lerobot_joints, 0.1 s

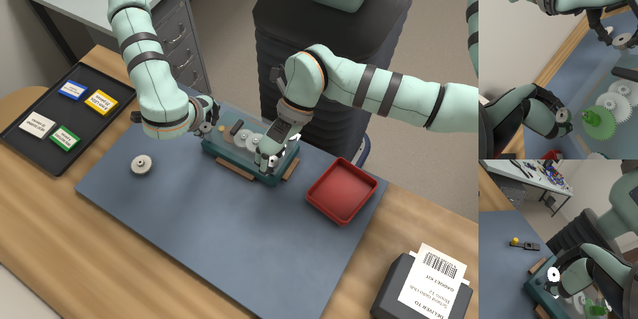R joints 76 24 -78 64 153 -128 -87, 431 -78 919, 0 -1 -100, -99 -13 0, 25, tips 13 20 104, 17 59 106, 3 57 106. L joints 53 44 -68 120 56 -99 107, 430 89 918, 0 1 -100, -99 13 0, 25, tips 12 -20 104, 18 -59 105, 3 -57 105. Torso joints 313. Base. Camera 734 285 1558, -37 -34 -86, -55 83 -10
{"right_j1.pos": 76.4, "right_j2.pos": 24.3, "right_j3.pos": -78.4, "right_j4.pos": 64.0, "right_j5.pos": 153.2, "right_j6.pos": -128.0, "right_j7.pos": -86.7, "right_grip.pos": 32, "right_thumb_x.pos": 12.9, "right_thumb_y.pos": 19.9, "right_thumb_z.pos": 104.4, "right_index_x.pos": 17.5, "right_index_y.pos": 58.9, "right_index_z.pos": 105.7, "right_middle_x.pos": 3.0, "right_middle_y.pos": 57.0, "right_middle_z.pos": 105.5, "left_j1.pos": 53.4, "left_j2.pos": 43.9, "left_j3.pos": -67.7, "left_j4.pos": 119.6, "left_j5.pos": 56.0, "left_j6.pos": -98.6, "left_j7.pos": 107.2, "left_grip.pos": 32, "left_thumb_x.pos": 12.4, "left_thumb_y.pos": -19.6, "left_thumb_z.pos": 104.1, "left_index_x.pos": 18.0, "left_index_y.pos": -58.6, "left_index_z.pos": 105.4, "left_middle_x.pos": 2.8, "left_middle_y.pos": -56.6, "left_middle_z.pos": 105.2, "t1.pos": 313.2, "forward.pos": 0.0, "left.pos": 0.0, "turn_left.pos": 0.0}

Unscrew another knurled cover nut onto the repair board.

{"right_j1.pos": 72.2, "right_j2.pos": 30.9, "right_j3.pos": -74.2, "right_j4.pos": 69.3, "right_j5.pos": 148.4, "right_j6.pos": -111.0, "right_j7.pos": -75.2, "right_grip.pos": 39, "right_thumb_x.pos": 12.9, "right_thumb_y.pos": 16.3, "right_thumb_z.pos": 104.4, "right_index_x.pos": 17.4, "right_index_y.pos": 61.4, "right_index_z.pos": 105.7, "right_middle_x.pos": 3.0, "right_middle_y.pos": 59.5, "right_middle_z.pos": 105.5, "left_j1.pos": 55.4, "left_j2.pos": 51.9, "left_j3.pos": -69.7, "left_j4.pos": 118.4, "left_j5.pos": 56.4, "left_j6.pos": -68.9, "left_j7.pos": 70.2, "left_grip.pos": 39, "left_thumb_x.pos": 12.5, "left_thumb_y.pos": -16.2, "left_thumb_z.pos": 104.2, "left_index_x.pos": 17.9, "left_index_y.pos": -61.2, "left_index_z.pos": 105.4, "left_middle_x.pos": 2.9, "left_middle_y.pos": -59.8, "left_middle_z.pos": 105.2, "t1.pos": 313.9, "forward.pos": -0.1, "left.pos": -0.1, "turn_left.pos": 0.0}
